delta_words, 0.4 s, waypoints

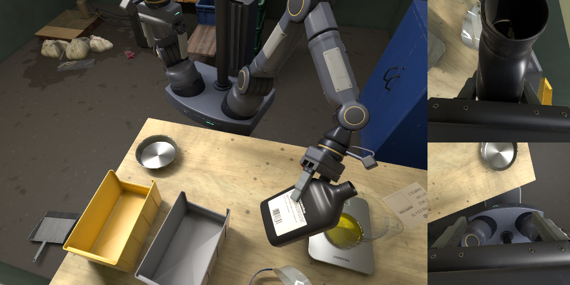R -147 385 640, 0 100 0, -84 0 54, 110. L 197 572 258, -49 57 -65, -71 -70 -8, 56. Camera 770, -3 79 61, 100 4 0

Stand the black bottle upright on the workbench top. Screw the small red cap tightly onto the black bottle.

R right 0 tipaway 0 L left 71 up 6 away 64 tipaway 1 cw 4 tipright 27 close 6
